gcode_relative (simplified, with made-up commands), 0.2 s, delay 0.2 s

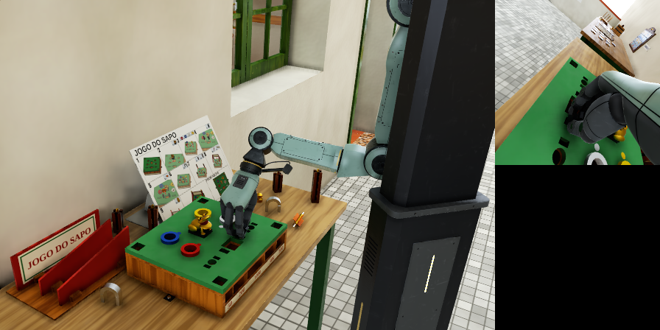R 165 375 117, -1 2 -100, -67 74 3, 8, tips 20 42 148, 31 69 149, 8 70 148, -14 52 67. Base. Camera -943 705 857, 87 -27 -42, -28 -96 4

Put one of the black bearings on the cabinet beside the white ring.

G91 G1 X0.2 Y0.8 Z-0.1 A0.2 B0.0 C0.1 S11.1
M100 (thumb) 0.1 -1.2 0.0
M100 (index) 0.0 1.1 0.3
